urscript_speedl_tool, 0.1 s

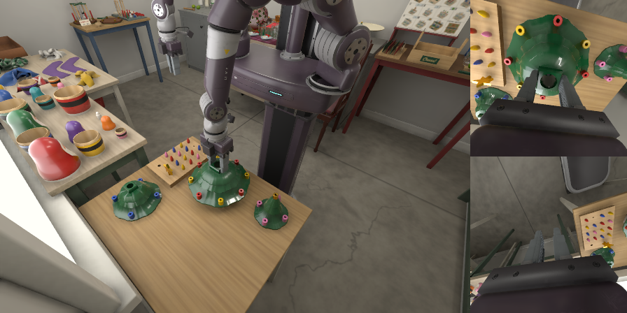R -255 376 907, 0 100 0, 67 0 -74, 22. L -50 517 486, 1 100 0, 78 -1 -63, 44. Base. Camera 1429, 1 70 71, 100 -1 0

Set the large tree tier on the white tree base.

speedl(in_tool([0.000, 0.000, 0.000, 0.00, 0.00, 0.00]), a=5) # right
rq_move(195) # right
speedl(in_tool([0.007, 0.004, 0.012, 0.00, 0.00, 0.00]), a=5) # left
rq_move(164) # left
set_base([0.000, 0.000, 0.00])
